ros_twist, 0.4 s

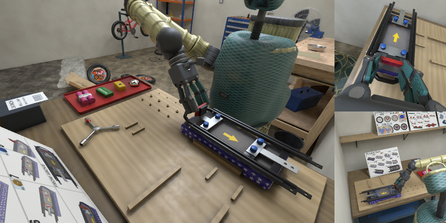R 564 112 105, -5 63 -77, 100 7 -1, 54. Camera 978 427 415, -55 -62 -56, -77 64 5

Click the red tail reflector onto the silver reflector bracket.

twist: {linear: {x: 0.001, y: 0.000, z: 0.031}, angular: {x: 0.00, y: 0.00, z: 0.00}}
gripper: {position: 0.046}
